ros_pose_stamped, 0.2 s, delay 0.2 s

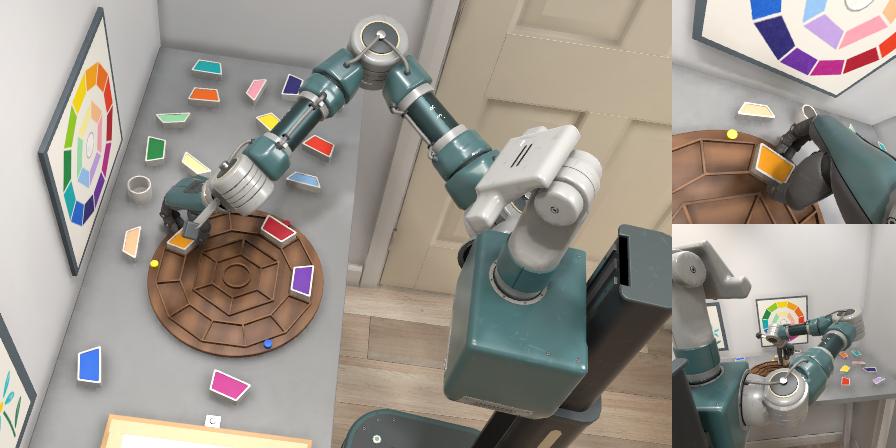R 567 -132 38, 0 0 -100, 92 -39 0, 35, tips 15 20 125, 24 71 125, 6 70 126, -10 43 56, -22 42 51. Base. Camera 286 638 1181, 2 -60 -80, -98 -19 11
pose: {position: {x: 0.5667, y: -0.1317, z: 0.0379}, orientation: {x: -0.835, y: -0.550, z: 0.000, w: 0.000}}
gripper: {position: 0.0353}
thumb: {thumb_x: 0.0149, thumb_y: 0.0203, thumb_z: 0.1247}
index: {index_x: 0.0239, index_y: 0.0709, index_z: 0.1255}
middle: {middle_x: 0.0065, middle_y: 0.0704, middle_z: 0.1255}
ring: {ring_x: -0.0098, ring_y: 0.0425, ring_z: 0.0560}
little: {little_x: -0.0219, little_y: 0.0415, little_z: 0.0512}
base: {forward: 0.0000, left: 0.0000, turn_left: 0.000}

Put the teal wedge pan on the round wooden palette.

pose: {position: {x: 0.5701, y: -0.1495, z: 0.0679}, orientation: {x: -0.828, y: -0.561, z: 0.002, w: -0.001}}
gripper: {position: 0.0719}
thumb: {thumb_x: 0.0147, thumb_y: 0.0021, thumb_z: 0.1247}
index: {index_x: 0.0239, index_y: 0.0911, index_z: 0.1256}
middle: {middle_x: 0.0065, middle_y: 0.0909, middle_z: 0.1256}
ring: {ring_x: -0.0097, ring_y: 0.0398, ring_z: 0.0622}
little: {little_x: -0.0214, little_y: 0.0399, little_z: 0.0558}
base: {forward: 0.0000, left: -0.0002, turn_left: 0.000}
